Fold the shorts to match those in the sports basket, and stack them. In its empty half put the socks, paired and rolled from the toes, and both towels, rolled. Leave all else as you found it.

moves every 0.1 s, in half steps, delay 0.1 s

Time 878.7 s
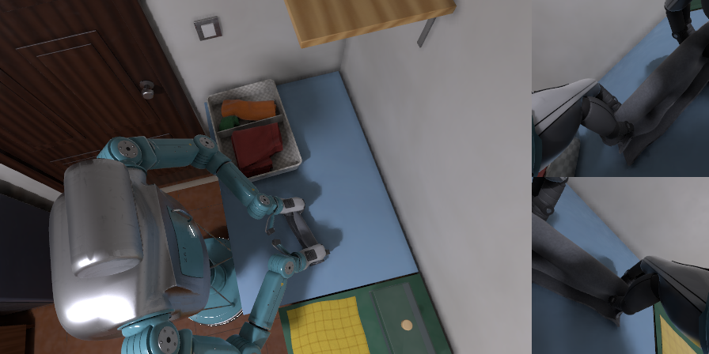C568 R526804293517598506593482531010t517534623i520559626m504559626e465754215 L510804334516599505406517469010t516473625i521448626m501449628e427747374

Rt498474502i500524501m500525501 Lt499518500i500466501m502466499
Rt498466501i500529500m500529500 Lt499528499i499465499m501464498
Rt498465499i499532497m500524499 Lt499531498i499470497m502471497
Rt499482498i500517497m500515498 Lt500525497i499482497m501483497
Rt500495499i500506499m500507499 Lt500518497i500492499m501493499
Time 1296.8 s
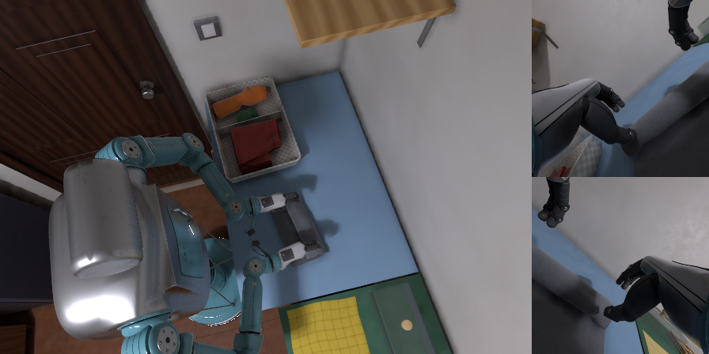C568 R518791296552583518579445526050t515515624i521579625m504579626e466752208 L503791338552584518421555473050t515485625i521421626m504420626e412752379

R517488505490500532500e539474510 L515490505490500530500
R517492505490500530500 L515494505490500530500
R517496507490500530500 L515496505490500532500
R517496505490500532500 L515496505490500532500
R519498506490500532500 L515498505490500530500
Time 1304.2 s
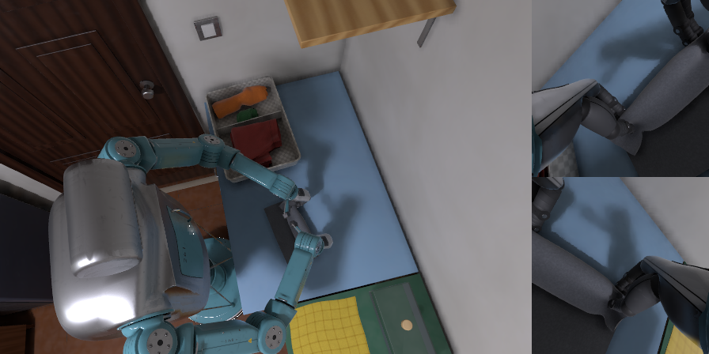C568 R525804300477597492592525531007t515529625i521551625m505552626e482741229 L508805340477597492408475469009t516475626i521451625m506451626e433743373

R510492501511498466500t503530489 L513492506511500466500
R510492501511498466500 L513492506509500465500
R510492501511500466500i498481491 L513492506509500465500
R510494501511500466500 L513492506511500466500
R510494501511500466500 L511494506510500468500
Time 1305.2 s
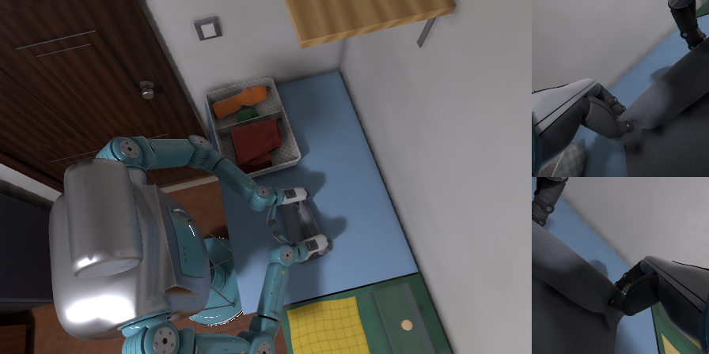C568 R531800301532594510589466530007t516530624i523551626m508553628e474748219 L516800343533594510411534470008t516473625i522449626m506450628e421750375

R504498499510500468500 L503498503511500466500
R503498499510500468500 L503498503511498466500
R503498499511500466500 L503498503511498466500
R503500499511500466500 L501498503512500468500m499513492
R503500499511500466500i496481491 L501500504512500468500
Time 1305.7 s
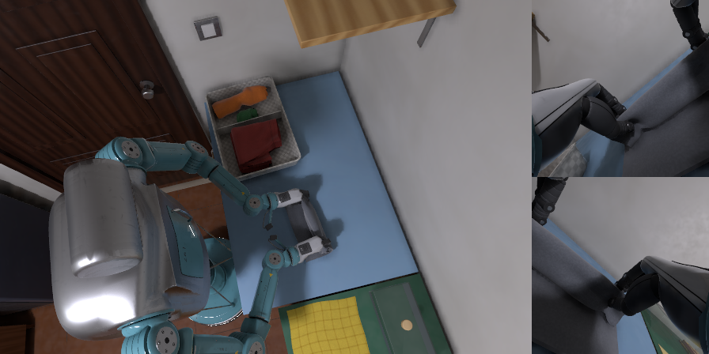C568 R533799302560577520573436525007t516530624i523551626m509553628e466754220 L518799344561577520427564475008t516472625i522449626m506450628e415755371

R501500498511500466500 L501500504511500466500
R501500498510500468500 L499502502510500468500
R501500498509500473500 L499500502509498473500
R501500498506500481500 L501500503506498481500
L501500503503500490500
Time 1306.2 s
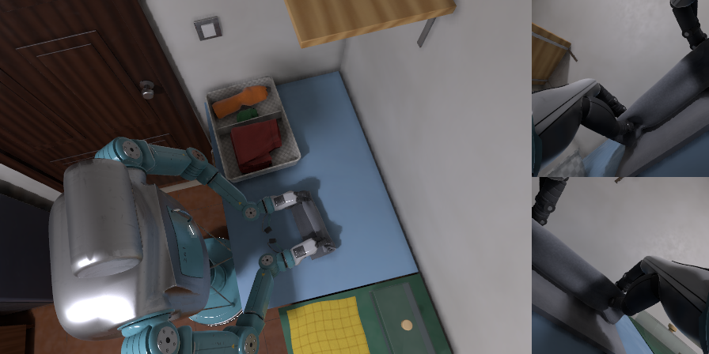C568 R534798302577558526555419519007t516531624i522552626m509553628e463756223 L519798345577558526445581482008t517472625i522449626m508450627e416757366

hold
R503500499
hold
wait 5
R497502497501500498500 L496500501501498498500
R491502495501500496500 L490502499
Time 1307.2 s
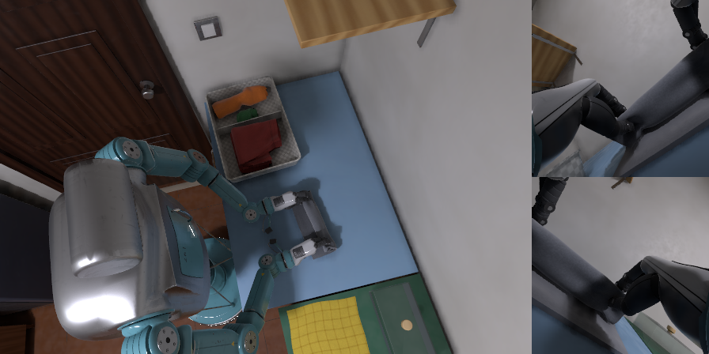C568 R534798302579555527552416518007t516531624i522552626m509553628e463756225 L519798345580554526448584483008t517472625i522449626m508450627e416757365

R486506491500502494500 L484506497501500496500
R482506490500502494500 L480506498502500494500
R482506492 L478506497
R482506490 L478506497500498500500
R480506489499500502500 L480506496
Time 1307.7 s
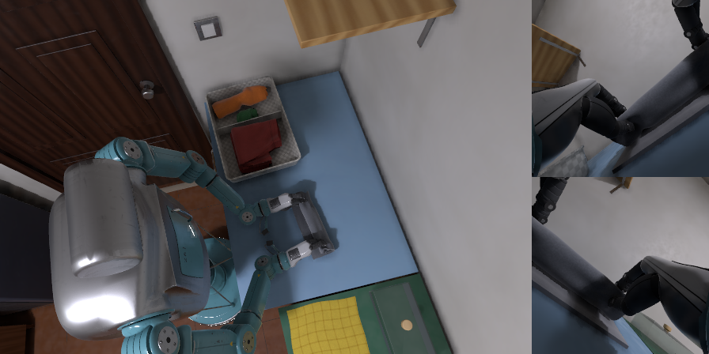C568 R530799301581552527549415517007t516531624i522552626m509553628e461758224 L515799343581552527451585483008t517472625i522449626m508450627e414758364

R480506489 L480506496499498502500
R482506492499500504500 L478508495501500504500
R482506492498500506500e498500487 L478508497500500506500e489500513
R482506492498502508500e499498485 L480508498498500508500
R484508491496502507500 L482508496498500508500
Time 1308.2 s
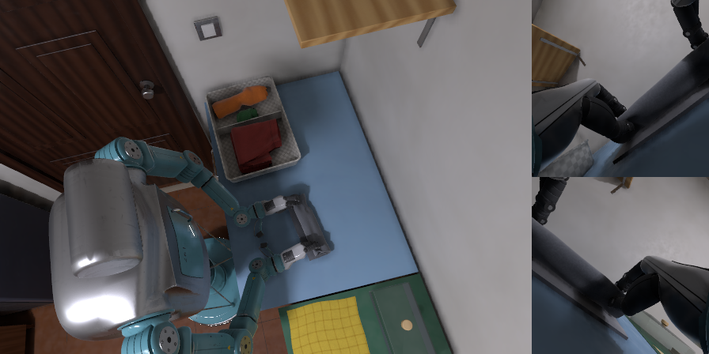C568 R524801299579555527552416518007t516531624i522552626m509553628e459758220 L510801342579555527448584483008t517472625i522449626m508450627e411759365

R486508491 L484508499498500506500
R489506494499500504500 L487506500499498504500
hold
L497502501499500502500
hold
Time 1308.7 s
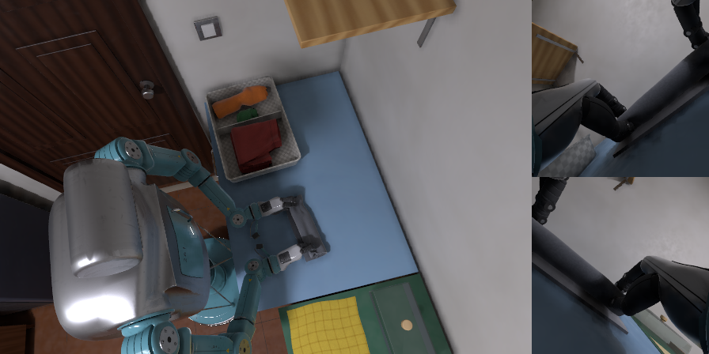C568 R521802298577558526555419519007t516531624i522552626m509553628e458758218 L506802340577558526445581481008t517472625i522449626m508450627e408759367

hold
R501500496t502528490 Lm497512493
R501498496t501521493i498488495m496491494 L499500502t501475492i498513494m497506495
Rt500507498i499504499m496502497 L499498502t499489497i499497499m497495498
R501498498t499498500i499514500m497511498 L499498504t499499499i499487500m497486499
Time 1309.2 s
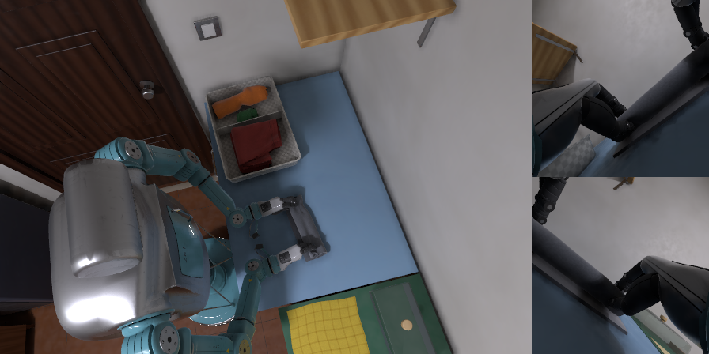C568 R521802298577558526555419519008t516531624i523553626m507554628e458758218 L506802340577558526445581481009t516472625i522448626m507448627e408759367

R501496498t499496500i499512499m498513499 L499496504t499501499i500484500m498484499
R501496498i498511498m498511498 L499496502i500489498m498488498
R496496499t499497500m498506498 L496496499t499501499i500493498m498493498
R490498497i499502500m500500499 L492498498i500498498m500499499
R489498496t499500500i500498500 L489498496i500502500m500502500
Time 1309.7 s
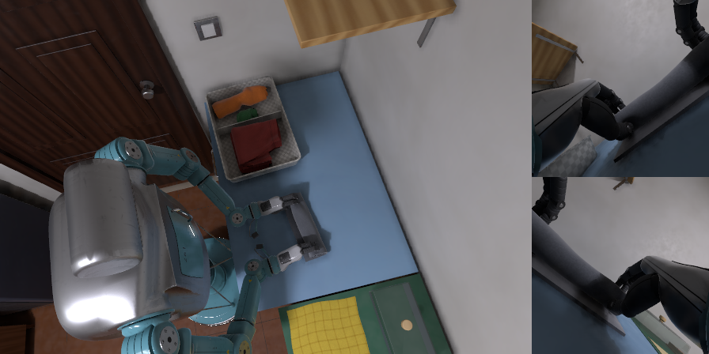C568 R521801297577559525556419519027t515527624i520569625m503569625e457758217 L506801341577559526444581481028t515473624i521431625m503431624e407759368

R488498498t500505499i501500500m501500500 L489498496t500494499i500501500m501500500
R488496498t501510498i500498499m500500499 L489498496t501486497i500506499m500502499
R489498496t501514497i500496499m500498499 L489498496t502479494i499510497m501504498
Ri500495499 Lt502481494i499511498m500505499
R498500499 Lt501488496i500507498
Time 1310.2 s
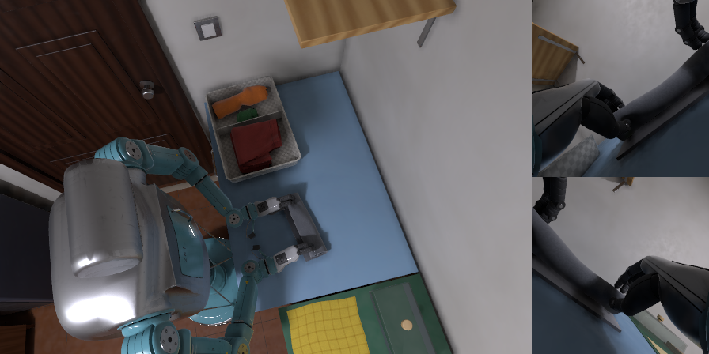C568 R518800296577559525556419519017t516535623i521566624m504567624e456759215 L503800340577559526445581481015t516464622i521435624m504432624e406759368

Rt500501500 Lt501492498i500505499
Rt500498501i500501501m500500501 Lt501494498i500504499m500502500
Rt500496502i500502501 Lt500497499i500502500m500501500
R498494499499500504500t500495502i500503501m500501501 L499494497499500504500t500499500i500501500m500500501
R496484499497500510500t499488502i500507501m500506501 L497484497497500510500t500508502i500495501m500495501
R494474498495500517500t499481502i500512501m500512501 L494472498495500517500t500518502i500488501m500489501
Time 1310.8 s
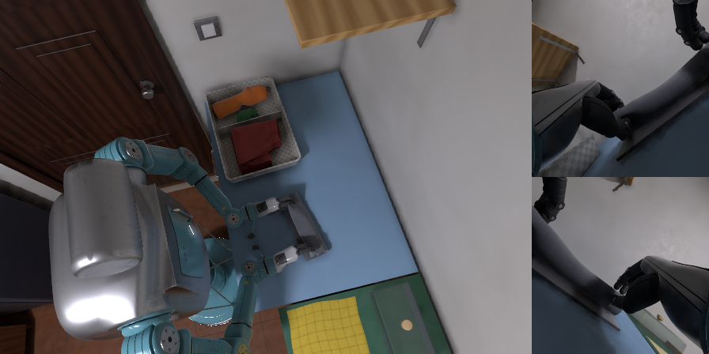C568 R518800296576560525556420519013t516537623i521565625m504566625e456759215 L502800340576559526444580481015t516464623i521435624m504433625e405759369

R492464499493500523500t500480500i500512500m500512500 L492464498492500525500t500520501i500487501m500488500
R496464499491500529500t500486500 L497464497491500529500t500517500i500490500
R504470501492500531500 L503470499490500530500t500508500
R511476504492500531500 L510476503490500530500i500499500m500499500
R513478506490498530500m500501500e534482500 L513480504490500530500
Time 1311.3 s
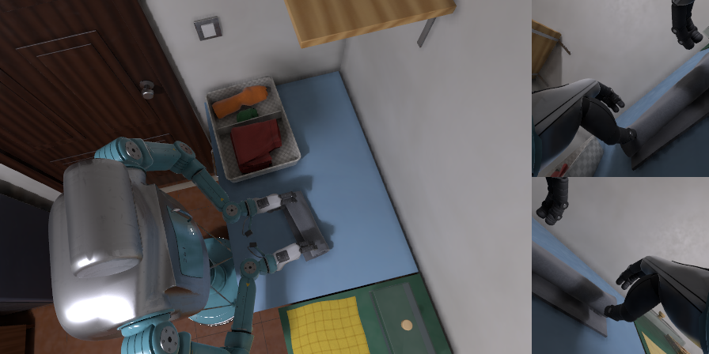C568 R516792296559578520574437524049t515515624i521579625m504579625e460755209 L501792339559578520426562475050t515486624i521421625m504420625e404757375

R515482505490498530500e538480506 L515484505490500530500
R517486505490500530500e536480512 L516486503490500532500
R519490506490500532500 L516490503490500532500
R517494507490500532500 L515492505490500530500e541480509
R517496505490500530500 L515498507490500530500
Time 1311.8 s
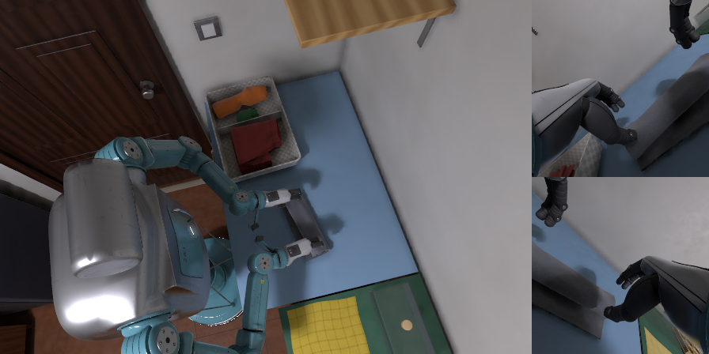C568 R520789297535593512588463530050t515514624i521579625m504579625e469750212 L504789340535593512412537470050t515486624i521421626m504420625e413753377

R517498505490500530500 L515498507490500530500
R517498505490500532500 L516498503490500532500
R517500505490500532500 L516500503490500532500
R517500505490500530500 L515500505490500530500
R517502505490500530500 L515500505488500530500
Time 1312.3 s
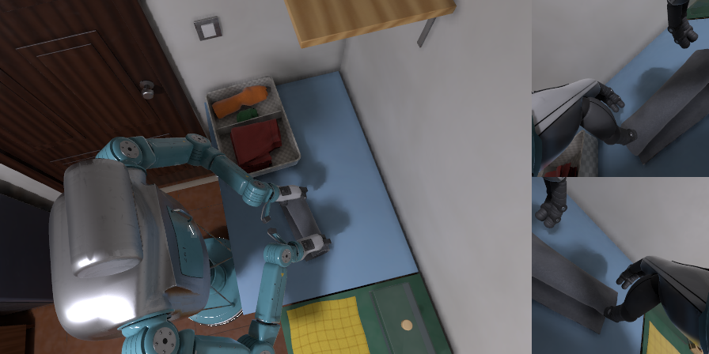C568 R523789298510599504594489532050t515514624i521579625m504579625e475746217 L507789341510599504406511468050t515486624i521421626m504420625e421749377

R517502505490500530500 L515502505488500530500
R519502506490500530500 L515502505490500530500
R517502505491500527500 L515502505491500529500
R513502504493500521500 L511502504493500523500
R508502502496500513500 L506502502496500513500
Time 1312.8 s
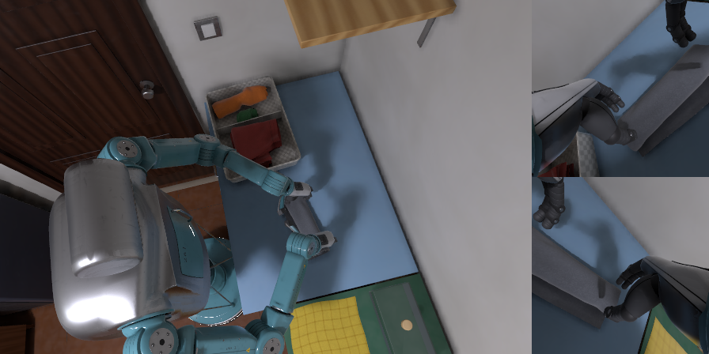C568 R526790299483598494593518532050t515514624i521579625m504579625e482741227 L510789342483598494407482468050t515486624i521421626m504420625e432744373

hold
hold
hold
R505506504499500504500t500497500i500503500m500503500 L504506501499500504500t500503500i500497500m500497500
R512512508497500510500 L508514502498500508500
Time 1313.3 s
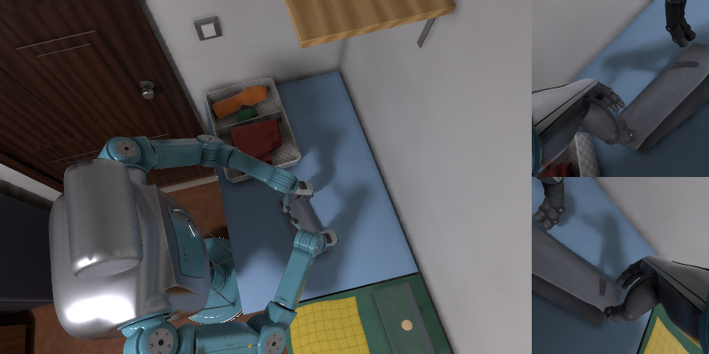C568 R527790299477597492592524531050t515514624i521579625m504580625e483740230 L510790342477597492408475469050t515486624i521421626m504420625e434742372

R517520514496502513500 L510520503496500511500
R517526514495502515500 L511526506495502515500
R513528511496500513500 L508530502494500513500
R507530504497500510500 L506532502495500509500
R502532501 L502534501
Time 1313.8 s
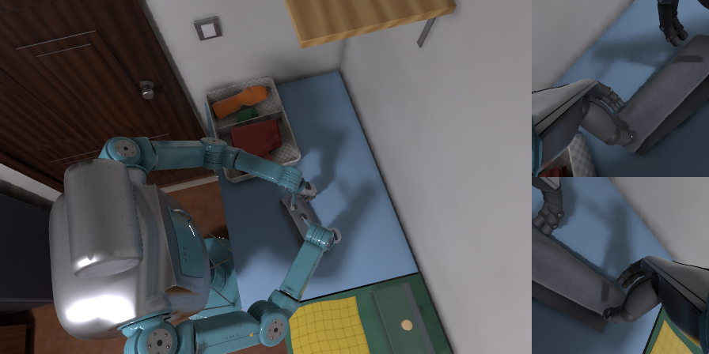C568 R530796302465593489588536529055t515512624i521582625m504582625e484737240 L512796342466593488411464471056t515489625i521418626m504418625e439740367

R500534500 L500534500
R500530500 L498528499
R500520500 L500520500
R500512500 L500512500
hold
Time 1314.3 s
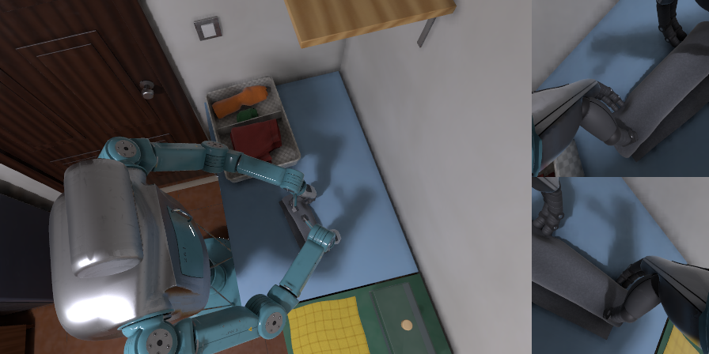C568 R530803302464593489588537529055t515512624i521582625m504582625e483738242 L512803343465593488412463471056t515489624i521418625m504418625e439741365

hold
hold
Li500499500
L500502500
R498502499
R498504499 L498504499
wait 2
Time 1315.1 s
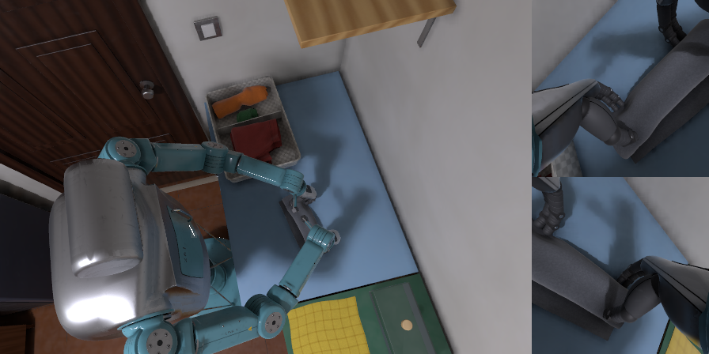C568 R530804302465593489588537529055t515512624i521582625m504582625e483738242 L512804342465593488412463471056t515489624i521418625m504418625e438742365

R500502500
hold
hold
Rt500504500i500497500m500497500 Lt500497500i500502500m500503500
R498500499t500506500i500495500m500495500 Lt500495500i500505500m500505500
R496502499 L498502499
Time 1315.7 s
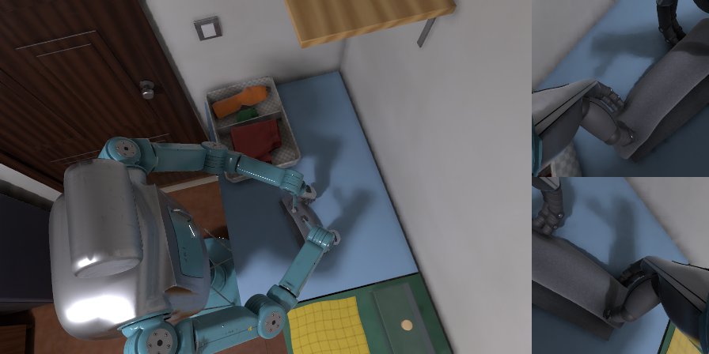C568 R530804302465593489588537529050t515514624i521579625m504580625e483738242 L512804342465593488412463471052t515487624i521420625m504420625e438742365

R496504499t500505500i500495500m500495500 L496502499t500496500i500505500m500505500
R496504499t500504500i500496500m500495500 Lt500496500i500505500m500505500
R496504499t500504500i500496500m500495500 L498500499t500496500i500505500m500505500
R497504497t500504500i500496500m500495500 L496500499t500496500i500505500m500505500
R496502499t500504500i500496500m500495500 L496502499t500496500i500505500m500505500
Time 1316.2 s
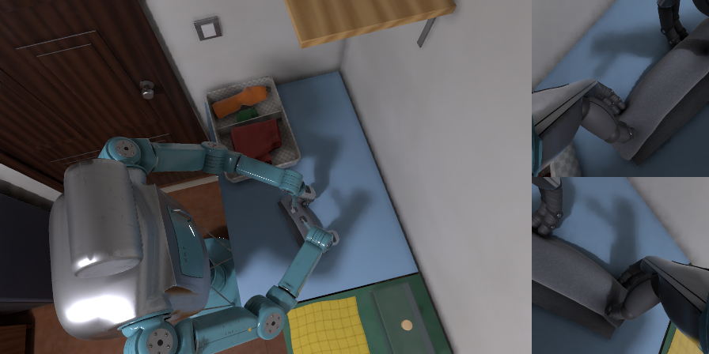C568 R529805302465593489588537529039t515519625i521573625m504573625e482739241 L511804342465593488412463471039t516481625i521427626m504427625e438742365

Rt500505500i500496500m500495500 Lt499496500i500505500m500505500
R496502499t500505500i500496500m500495500 L498502499t499495500i500506500m500505500
Rt500506500i500496500m500495500 L496502499t499495500i500506500m500505500
R496502499t500506500i500495500m500495500 L496504499t500494500i500506500m500505500
R496502499t500507499i500495500m500495500 L496502499t500494500i500507500m500505500
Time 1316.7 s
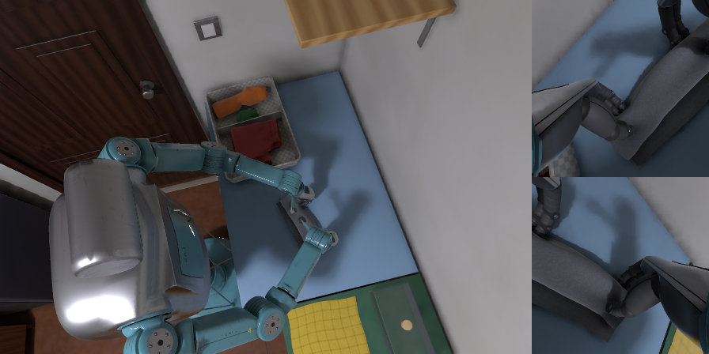C568 R528805302465593489588537529029t515523625i521569625m504567625e482739241 L510805342465593488412463471028t515477625i521434626m504434625e437743366

Rt500507499i500495500m500495500 L496502499t500494500i500507500m500505500
R497504497t500507499i500494500m500494500 L496502499t500493499i500508499m500506499
Rt500504500i500494500m500494500 L496502499t500492499i500509499m500506499
R496502499t500501500i500493500m500494500 L496504499t500494499i500509499m500506499
Ri500493499m500494499 Lt500497499i500508499m500506500
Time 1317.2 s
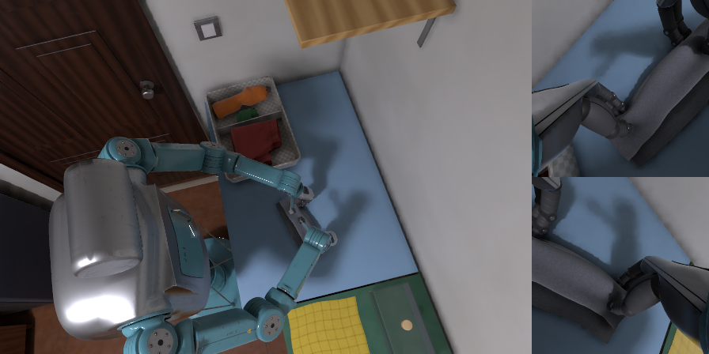C568 R527805301465593489588537529021t515525625i521562626m504560626e482740240 L510805341465593488412463471018t516474625i521441627m504439626e436743366

R497504497t500502499i500493499m500494499 L496502501i500503499m500506500
R497504497i500493499m500494499 L496502501m500507499
Rm500495500 L496504499t499495499m500507499
Ri500494500m500495500 Lm500508499
Ri500494500m500495500 Li499503499m501503499
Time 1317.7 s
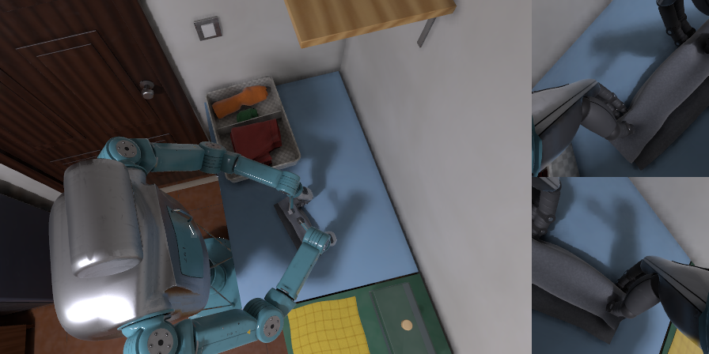C568 R527805301465593489588537529017t515522625i522556626m504554626e481740240 L509805341465593488412463471018t516476625i522442626m504444627e436744366

Ri500493499m500494499 Lt500484497i499510497m501506497
R498504499t500507499i499493498m500496499 Lt501474493i499516494m501508495
Rt501518497i499491497m500496498 Lt502468489i499519492m501511494
Rt502528493i498486494m500493496 L499504502
Rt504535489i498481491m501490494
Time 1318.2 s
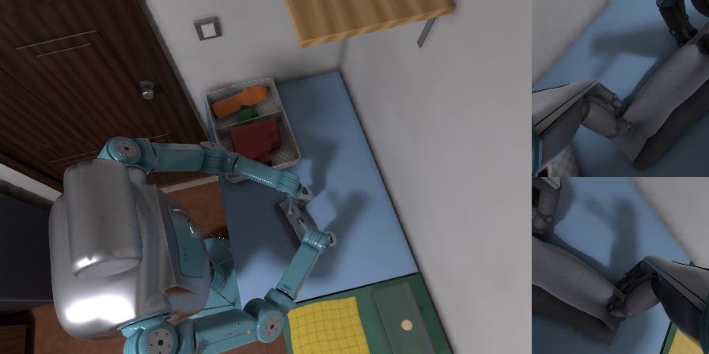C568 R527805301465593489588537529014t514522625i522551626m504551626e481740240 L509805341465593488412463471010t518472625i524447625m505446626e436744366

Ri497481491
R501502498m501490495 L498504499t500472490m499511495
Lt499471490
hold
Rt504532489m500489494 Li494516493m501511494
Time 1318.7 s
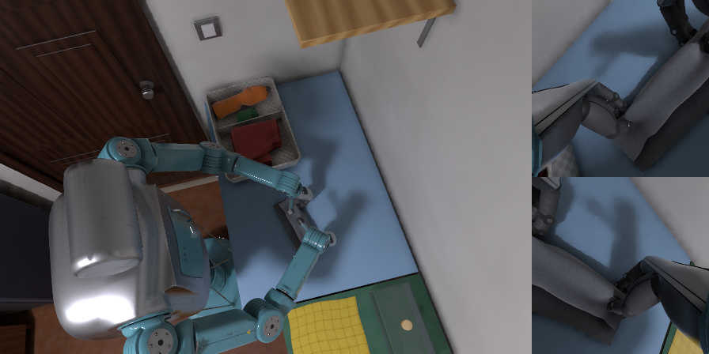C568 R527805301465593489588537529010t514525625i522550625m505551626e481740240 L509805341465593488412463471009t519472625i526448625m504447626e436744366

Rt504533489i497481491 L500504500t500470489
R503500499502500494500 L502502501504500495500
R503498499504500487500 L502500501506500487500i491514494m501511495
R503494499505498477500 L505496504507500477500
R504490499508498469500m496489495 L508494507510500470500i494517492
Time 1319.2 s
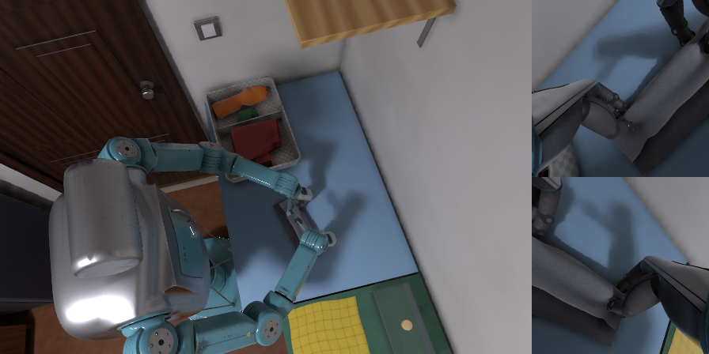C568 R527805301473596491591529530010t514525625i521550625m509551626e480742236 L510804341473596491409472470009t516471625i518447626m505447626e433745368

R505490497510500468500 L508494509512500468500t502470489i501519491m500511494
R505492497511500466500m498488494 L508494507512498468500i503518492
R507492498511500466500t504533489i498479490m502488494 L508494507512498468500
R507492498511500466500m503488494 L506494506511500466500
R506492500511500466500 L508492507511500466500m501511494
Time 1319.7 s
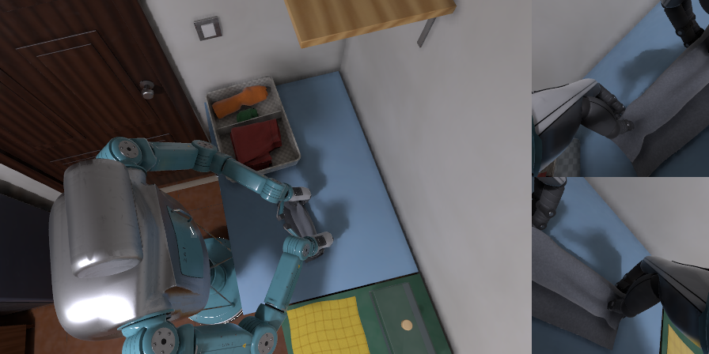C568 R529802301502600500595498532009t514527625i521551626m502551627e475748226 L513803343502600501405502468008t518470624i521447626m503448626e425750371

R504492499511500466500 L508492507511500466500
R506492500511500466500m499486493 L508494507513500466500
R507492498511500466500e479514481 L506494506513498466500i499520491e472512502
R505492497511500466500 L506494506511498466500m502512494
R505494497511500466500 L506494506511500466500
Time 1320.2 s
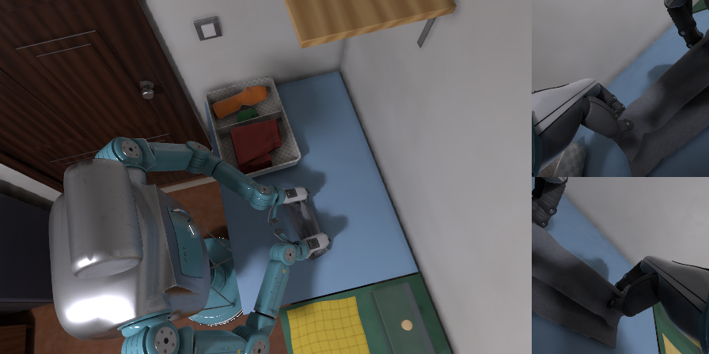C568 R531800302531595510590468530009t516527625i522551626m509551628e469752221 L516800344531595511410532470007t517469624i519446626m503447626e418754371

R503496497511500466500 L504496506511500466500
R503496497511500466500m496487492 L503496505511498466500
R501496496511500466500 L503496505511498466500t501472490
R501496496511500466500 L502498507513498466500
R501498496511500466500e482512505 L500498506513500466500
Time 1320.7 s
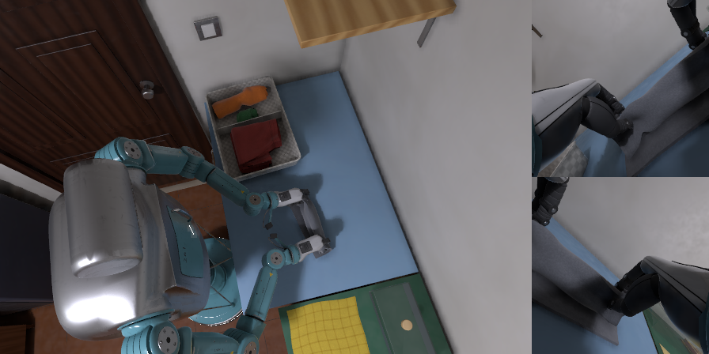C568 R532799302554582518578443526009t516528625i522551626m508552628e463756220 L517799344554582518422557474007t518467624i519445626m503446627e412757368

R503498497511500466500 L501498504511500466500i500522490
R501500496509502465500 L501498504511498466500m502514493
R501500496509502465500 L501498504511498466500
R501498496509500471500m497486492 L501498504509498471500
R501498496507498479500 L501498503507500479500
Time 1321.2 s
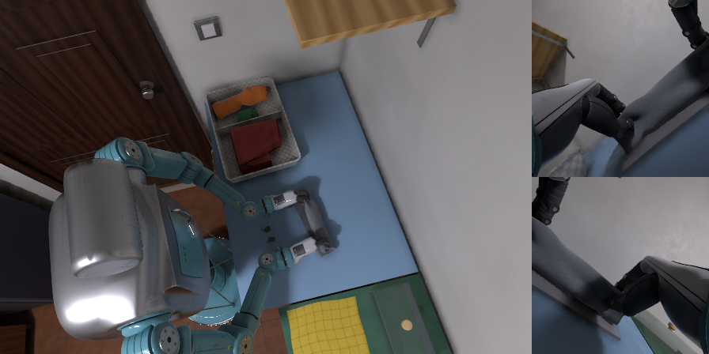C568 R533798302576560525557420519009t516528625i522551626m508552628e459759224 L518798345576560526443580481006t519467624i522445627m504446628e411760363

R501498498504500487500 L501498503504500487500
hold
hold
hold
R499498496501500498500 L495496503
R496498494501500496500 L491496503501498496500
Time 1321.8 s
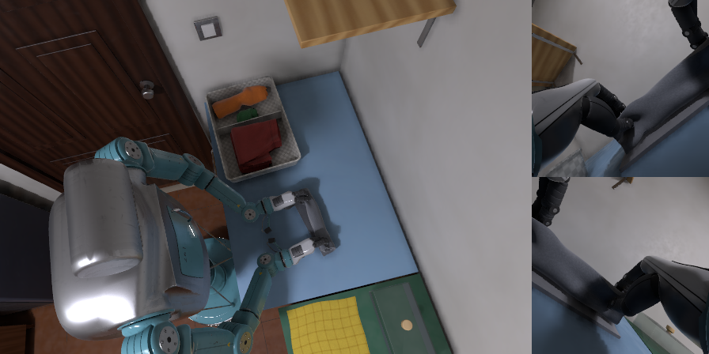C568 R533798303579555526552417518008t516528625i522551626m508552628e458759225 L518798345579555527448583483006t519467624i522445627m504446628e412760362

R490498493502500494500 L483496501502498494500
R487498489502500492500 L479498500502500492500
R485500489 L477498499
R484500491 L479500500
R484502491 L479502500500498500500
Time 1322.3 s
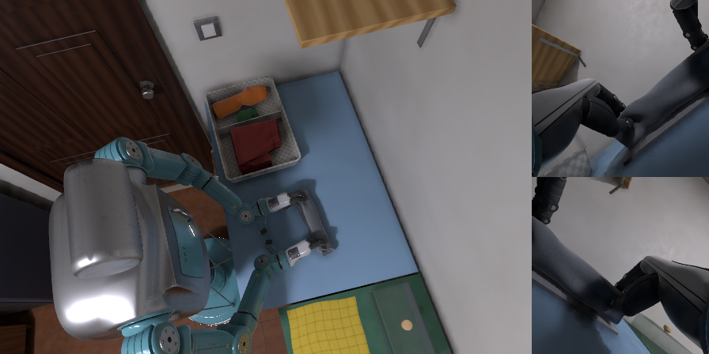C568 R529798301581552527549415517008t516528625i522551626m508552628e457759223 L514798344581552527451585484006t519467624i522445627m504446628e409760363

R485504489500500500500 L480504498
R485506489499500502500 L478506497499498502500
R485506489 L478508497
R486506491497502503500 L479506500499498504500
R486508491496502505500 L479508500498498506500
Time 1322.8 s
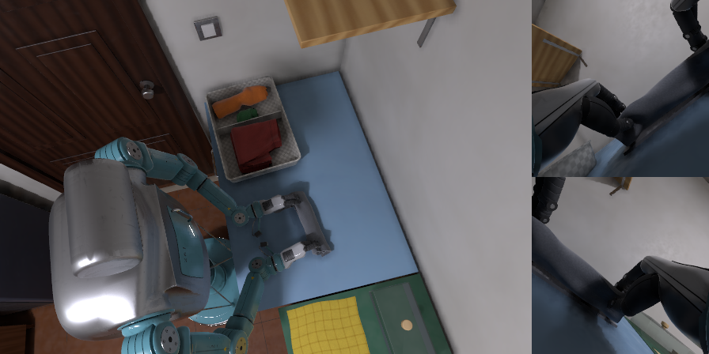C568 R525799300580553528551415517008t516528625i522551626m508552628e454760221 L508799342580553527449585483006t519467624i522445627m504446628e405761363

R484510491498500506500 L479508500498500506500e489500509
R485508489498500506500 L482508498500500506500t499473489e491500510
R490506491 L485506500
R494506492499502502500 L489506501499498504500
hold
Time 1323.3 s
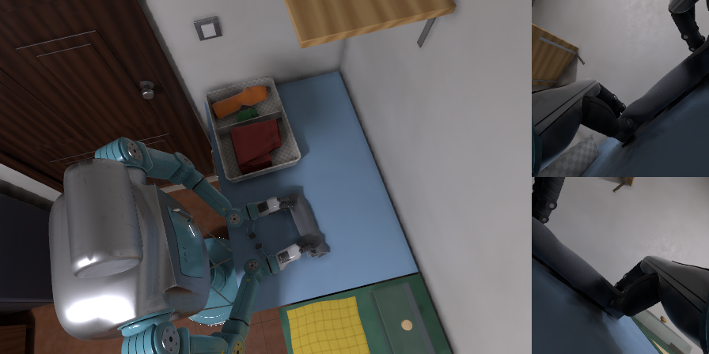C568 R520801298577558526555419518008t516528625i522551626m508552628e452761218 L503801340577558526445581482007t519467624i522445627m504446628e401762365

hold
R503500497498500499500
hold
hold
R504498495t502529490i497482491m497488493 L500498506t499476491i497519492m500512493
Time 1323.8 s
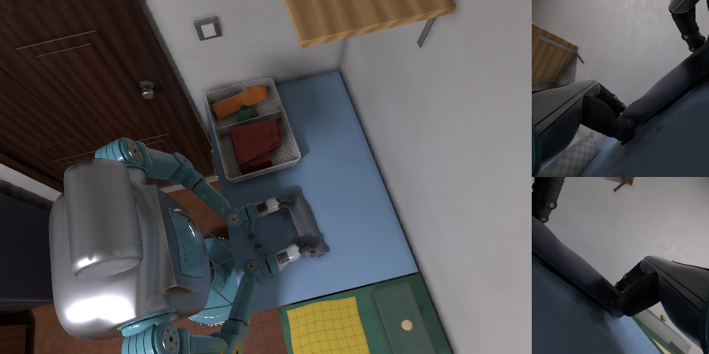C568 R519802298577559526555419519009t516528625i522551626m508551628e452761218 L502802340577559526444581481007t519467624i522445627m504446628e401762364

R504496495t501517495i499497498m496498496 L500496506t498487496i498507496m500502496
R504496495t500504499i499510500m496510498 L500494506t497501499i500494499m500489499
R504496495t499499500i498511499m498511498 Lt497506500i502487500m501487499
R503494497i498512498m498512498 L501496504i501491498m501490498
Rt498498500i499509498m499509498 L499494502t497505500i500493498m501494498
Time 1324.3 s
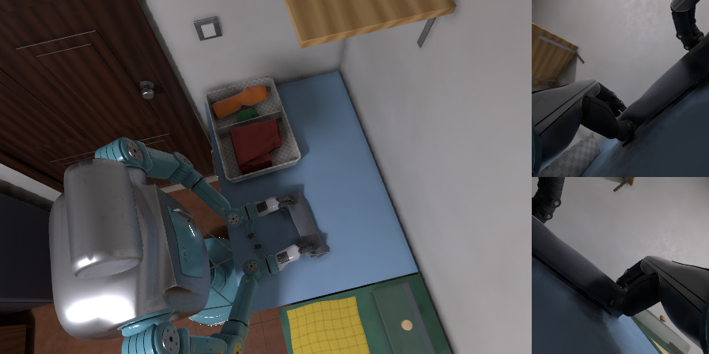C568 R520801297577559526555419519022t516527625i521564626m505564626e452761217 L502801340577559526444581481023t516472624i521434626m504434626e400762365

R496494499m499505499 L496494499t498503500i500498499m501499499
R492496498t498500499i500501500m500500501 L492496498t499501500i500501500m500501500
R489496496t499503499i500502500m500501500 L490498497t500497500i500498501m500499500
R489498496t500508499i500499500m500499500 L489498496t501492499i500501500m500501500
R489498496t501513498i500495500m500498499 L489498496t501488497i500504499m500502499
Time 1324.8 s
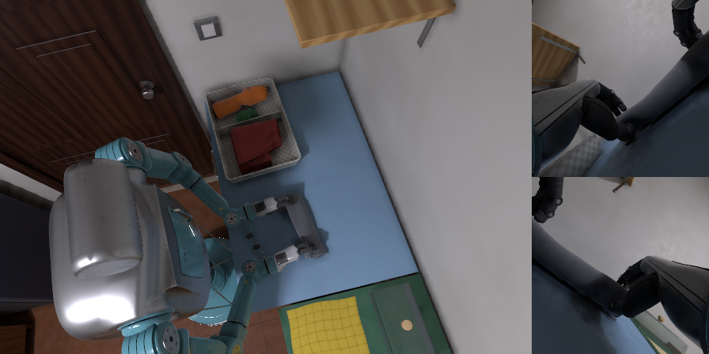C568 R518800297577558526555419519026t515529624i521570625m504569625e451761215 L500800340577559526444581481025t515472624i521431625m504432625e399762366

R489498496t502516496i500491499m500496499 L489498496t501488497i500506498m500503499
Rt502513496i500492498 Lt500493498i500504499
Rt501508498i500495499 Lt500498500i500501500
Rt501504499i500498500 Lm500501500
Rt501501500i500499500m500499500 Lt500501500i499500500
Rt501500500i500499500 Lt500501500i500499500
R500496500499500502500t500499500i500500499 L498496499499500502500t500502500m500500501
